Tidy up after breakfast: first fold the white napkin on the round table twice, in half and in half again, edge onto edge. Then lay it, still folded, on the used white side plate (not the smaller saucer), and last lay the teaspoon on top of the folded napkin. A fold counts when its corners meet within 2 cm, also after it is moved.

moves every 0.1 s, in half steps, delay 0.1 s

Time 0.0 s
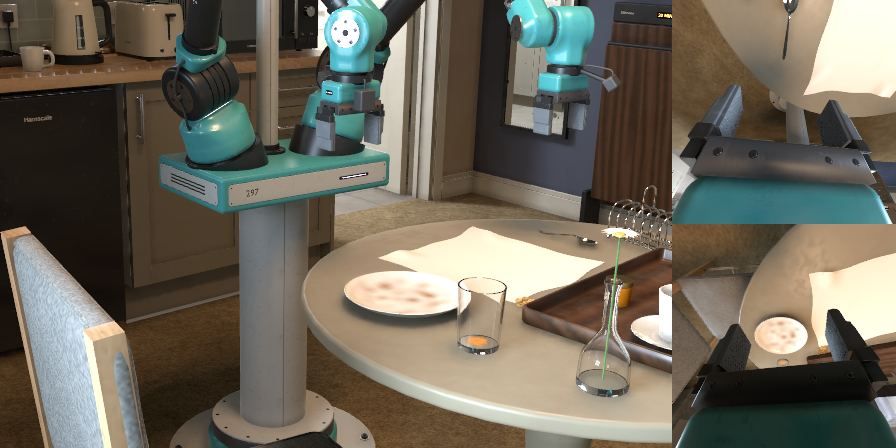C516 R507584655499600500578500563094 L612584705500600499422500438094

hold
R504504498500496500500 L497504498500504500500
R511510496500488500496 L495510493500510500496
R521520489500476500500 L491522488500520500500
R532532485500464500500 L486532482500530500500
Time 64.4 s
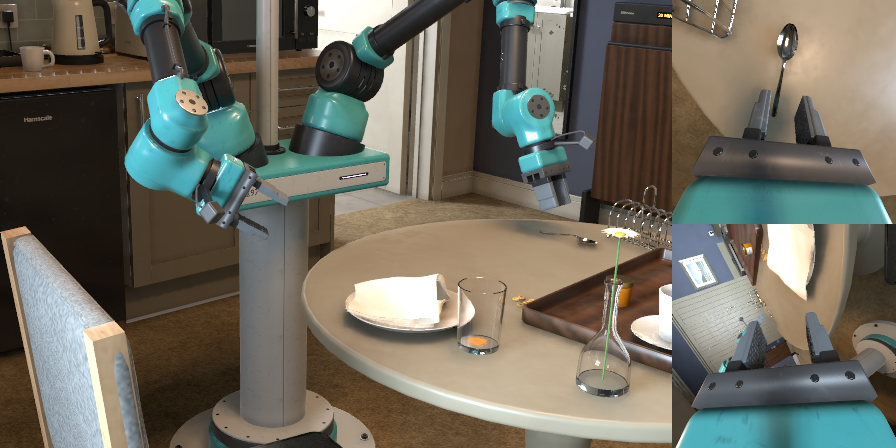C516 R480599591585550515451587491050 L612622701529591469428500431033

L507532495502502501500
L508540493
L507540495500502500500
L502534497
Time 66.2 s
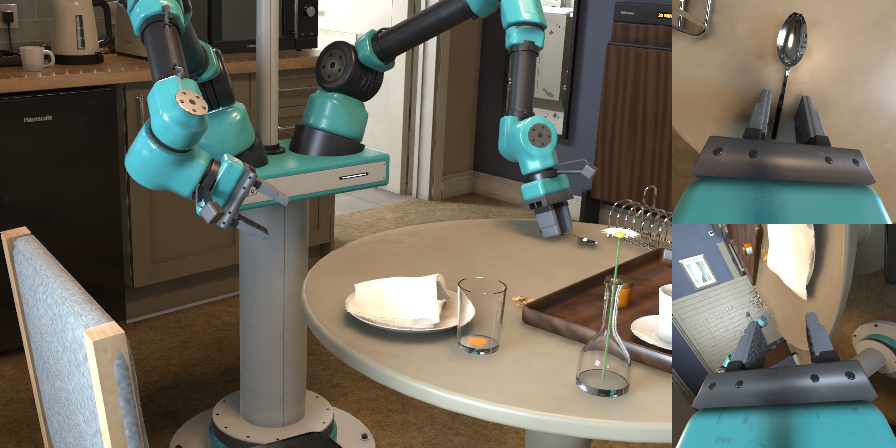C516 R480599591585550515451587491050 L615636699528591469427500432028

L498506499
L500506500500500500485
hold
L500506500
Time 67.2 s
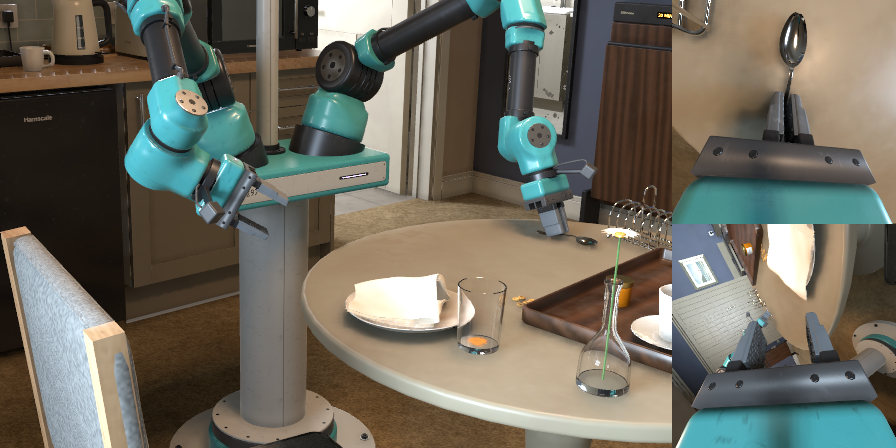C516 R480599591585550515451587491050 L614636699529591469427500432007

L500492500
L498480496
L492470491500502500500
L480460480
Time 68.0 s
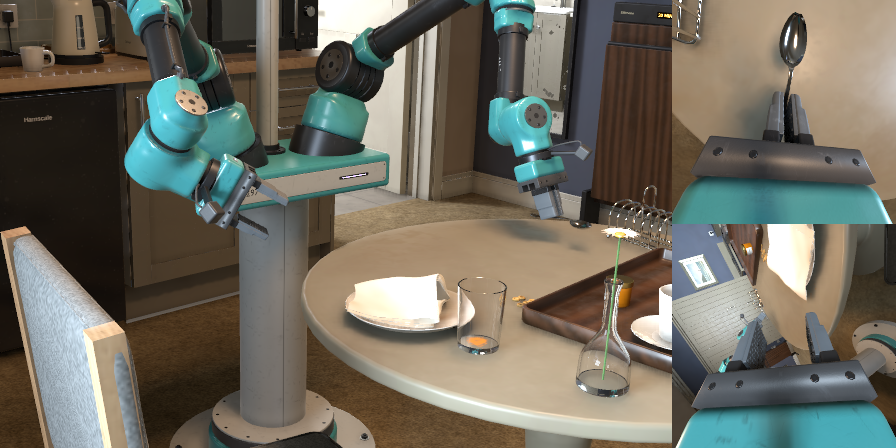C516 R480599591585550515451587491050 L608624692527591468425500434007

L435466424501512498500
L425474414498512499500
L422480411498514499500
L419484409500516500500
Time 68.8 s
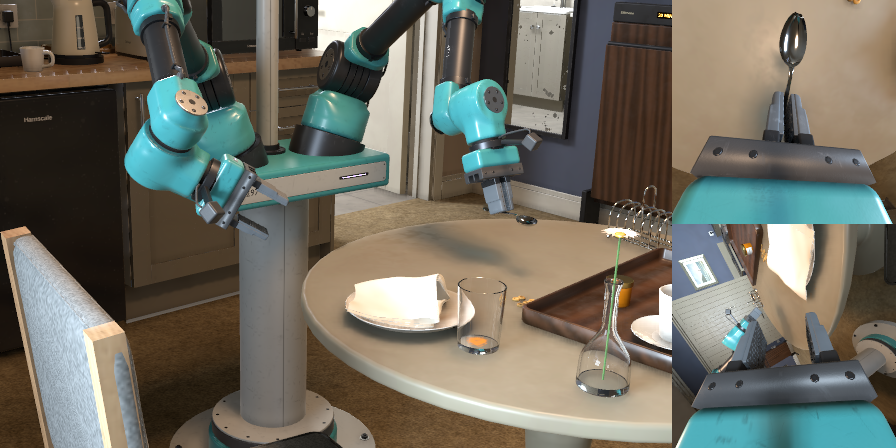C516 R480599591585550515451587491050 L575613654521591464413500451007

L417502405500516500500
L420504407498514499500
L417506405498514499500
L416508403500516500500
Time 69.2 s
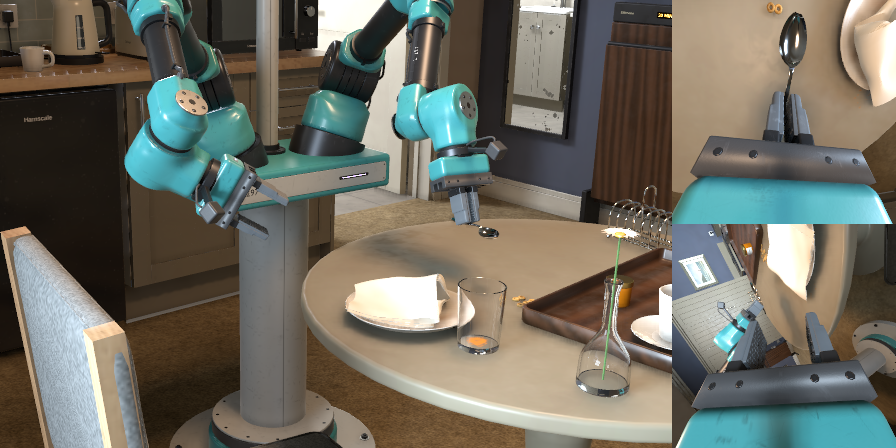C516 R480599591585550515451587491050 L557613633517591461408500461007

L417510405500516500500
L425512414499514502500
L429516419499512502500
L440520430498510499500
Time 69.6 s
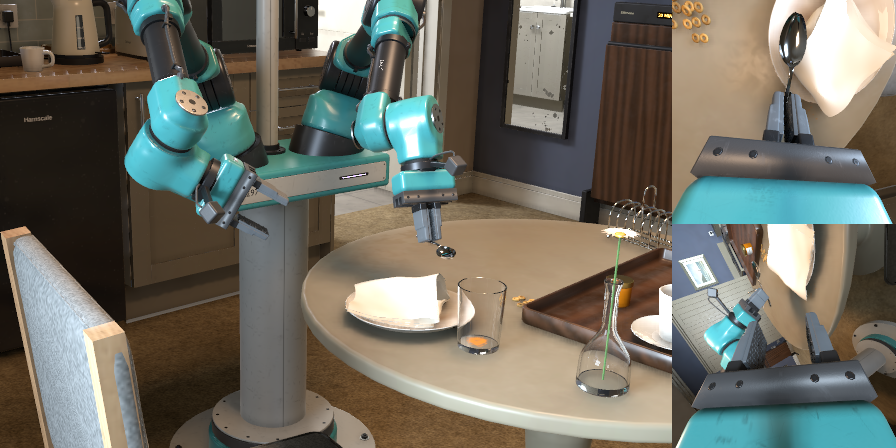C516 R480599591585550515451587491050 L539615613512591460404500472007

L449528442498508499500
L466528458
L475528470500502500500
L485522480
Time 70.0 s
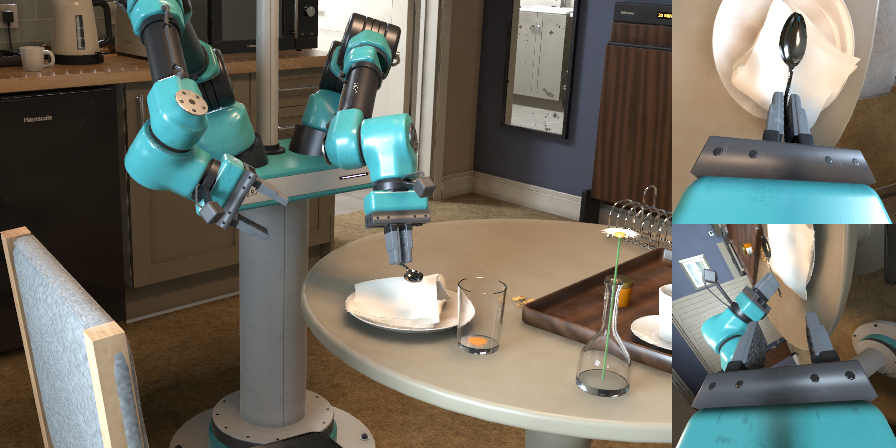C516 R480599591585550515451587491050 L528620600509591459403500478007

L491514488498502499500
L497506495
hold
hold
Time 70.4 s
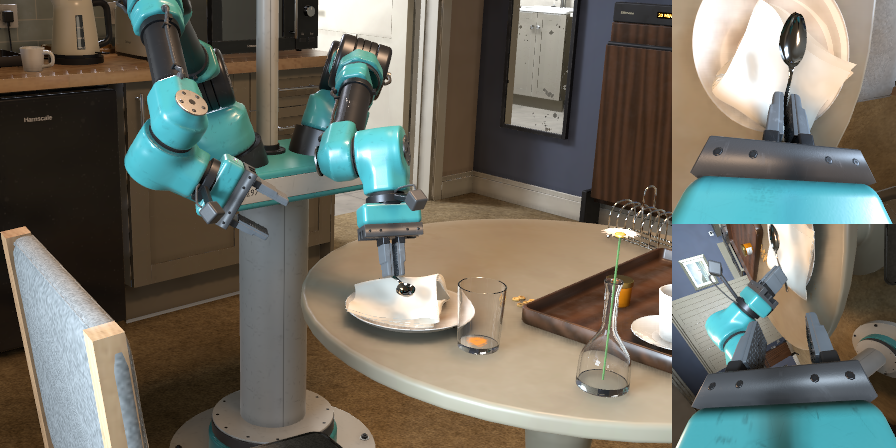C516 R480599591585550515451587491050 L526624597509591459402500479007

hold
L500502500
L499506502
L499510502
L500512503
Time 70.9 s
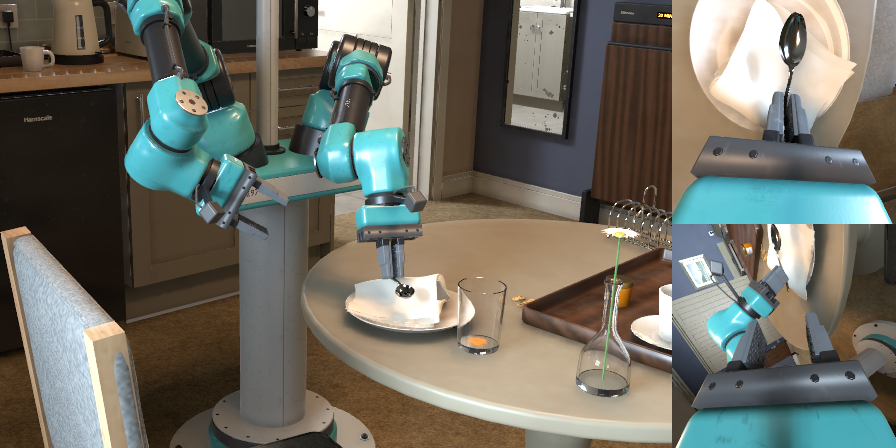C516 R480599591585550515451587491050 L526625597509591459402500479007

L500512503
L500512503
L499512502
L499512502
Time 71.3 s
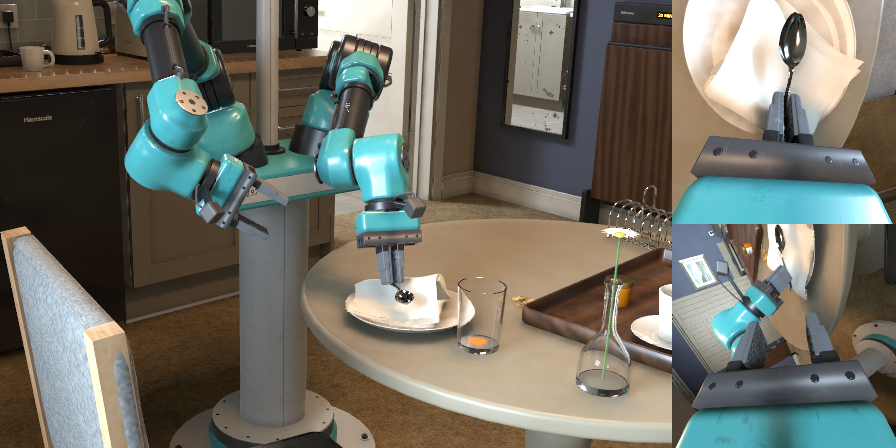C516 R480599591585550515451587491050 L526627598509591459402500479007

L500510503
L500512503
L500512503
L500512503
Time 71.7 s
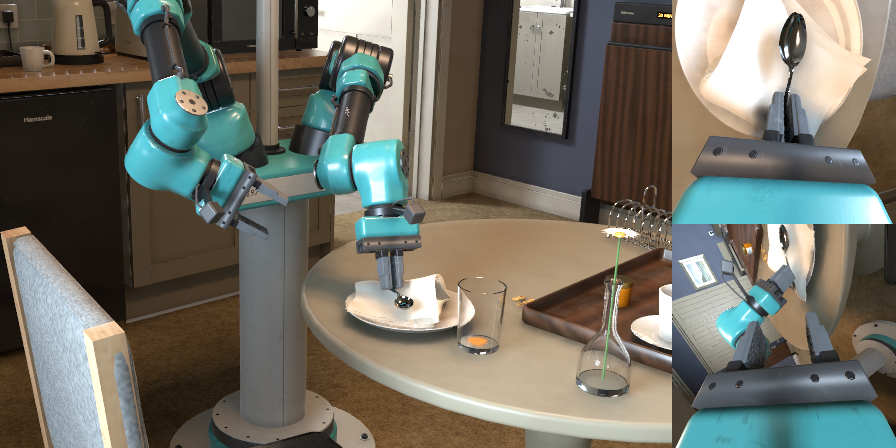C516 R480599591585550515451587491050 L526630598509590458402500479007

L499508502
L498498499
hold
L500498500
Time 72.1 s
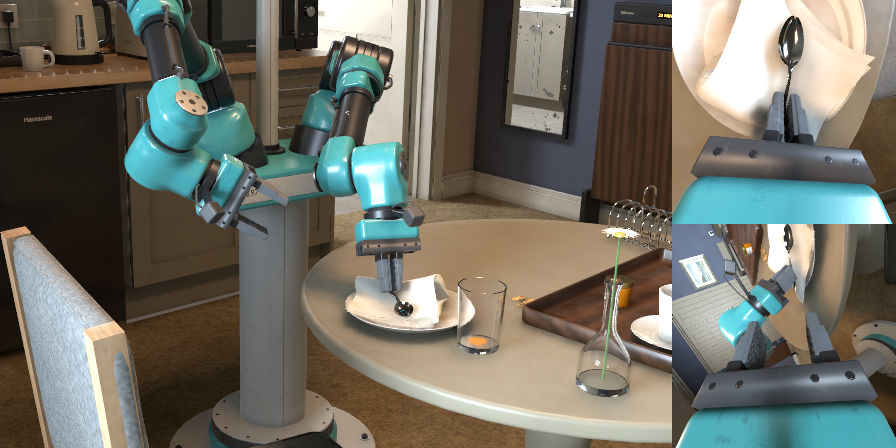C516 R480599591585550515451587491050 L525630598509591459402500479006

hold
hold
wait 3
L500498500
hold
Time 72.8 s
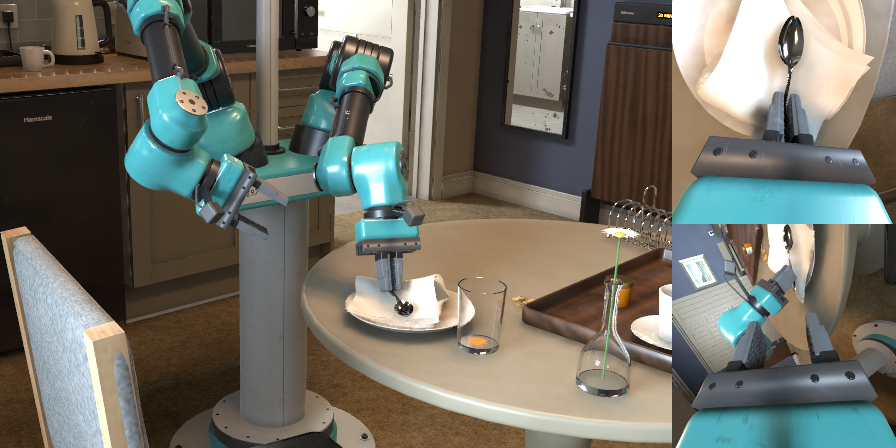C516 R480599591585550515451587491050 L525630598509591459402500479006

L500496500
L500496500500500500515
L499490502
L499484504
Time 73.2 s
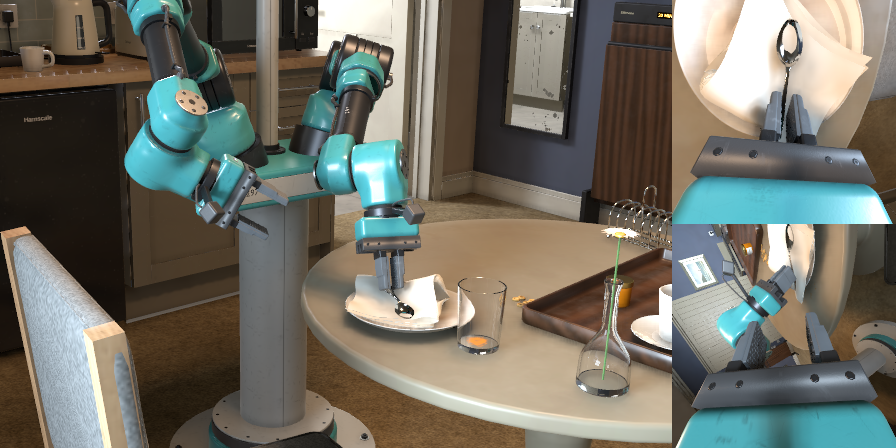C516 R480599591585550515451587491050 L525630598509591459402500479015

L498472509
L497462513502500501507
L495452519
L495444526500500500509
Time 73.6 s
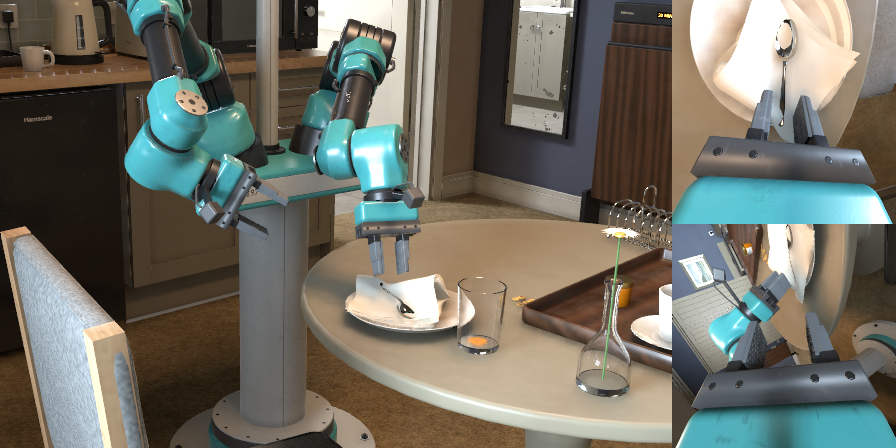C516 R480599591585550515451587491050 L525623601509591459402500479028

L493432535
L491422544500500500509
L489416550
L488414554500500500504
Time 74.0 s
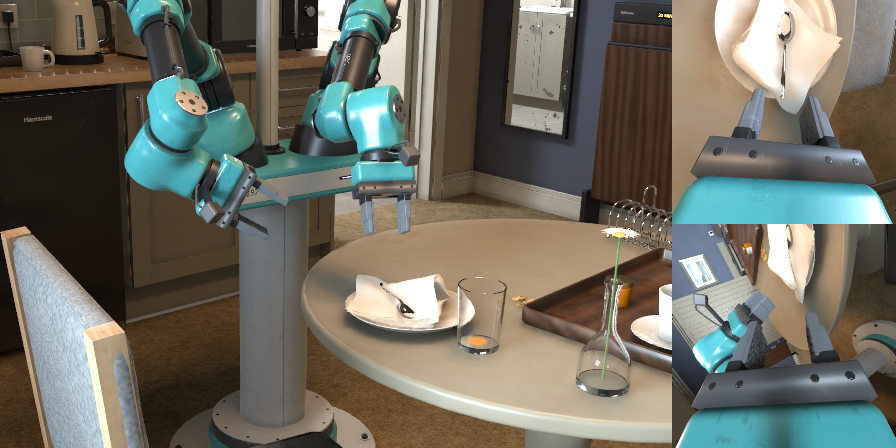C516 R480599591585550515451587491050 L523607609509590458402500479046

L486416553
L489424550
L492442539
L494464523
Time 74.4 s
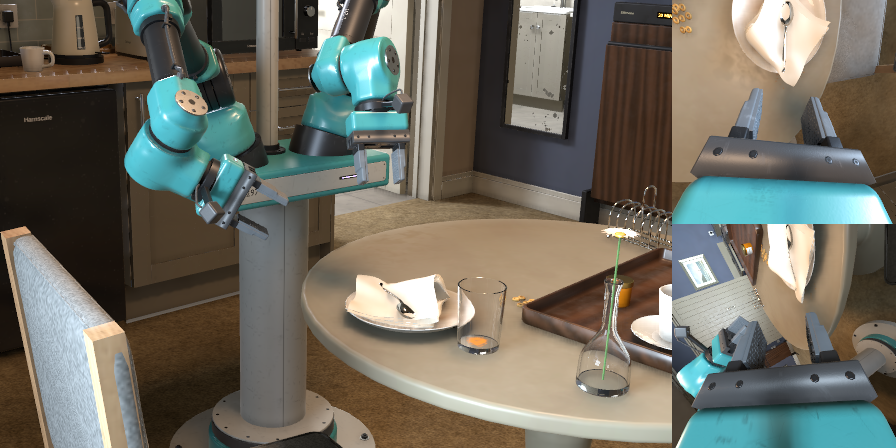C516 R480599591585550515451587491050 L521589620509590458402500479050

L497484510
hold
hold
hold
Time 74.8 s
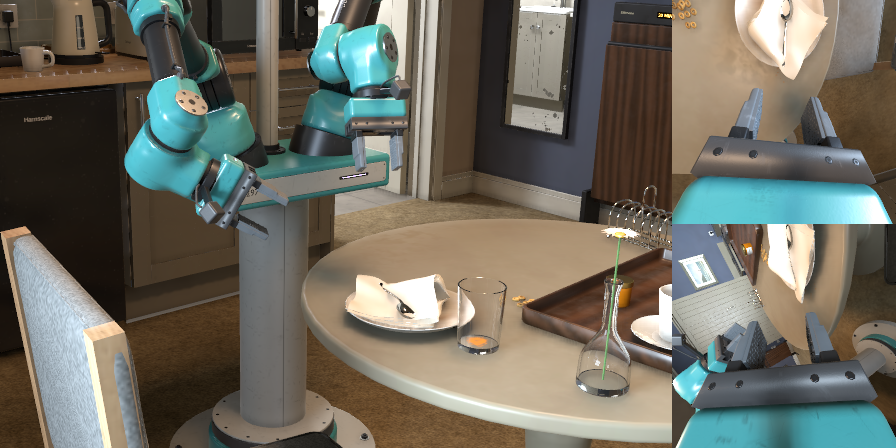C516 R480599591585550515451587491050 L520586623509590458402500479050

hold
hold
hold
hold
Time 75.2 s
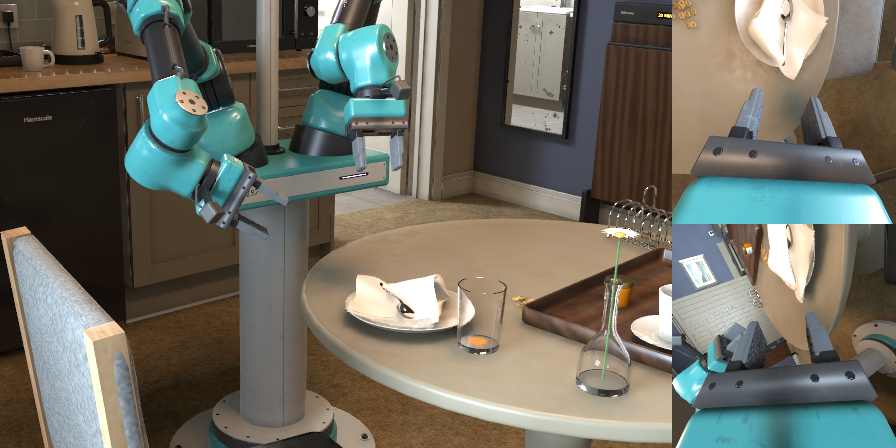C516 R480599591585550515451587491050 L520586623509590458402500479050

hold
hold
hold
hold
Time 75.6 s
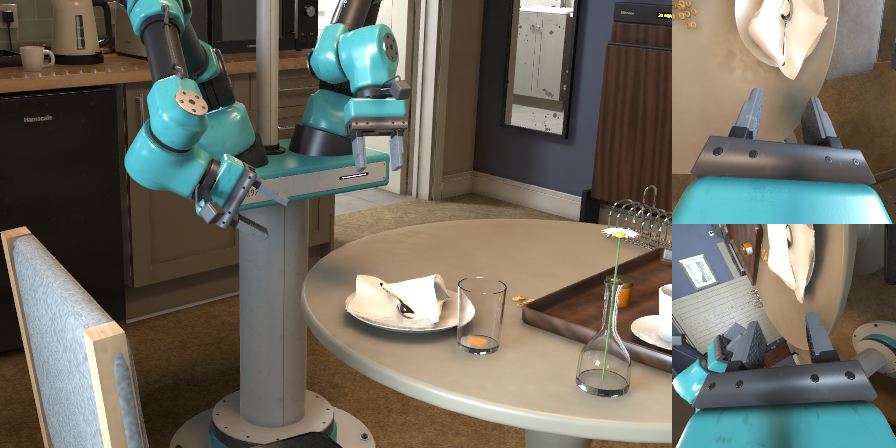C516 R480599591585550515451587491050 L520586623509590458402500479050

done
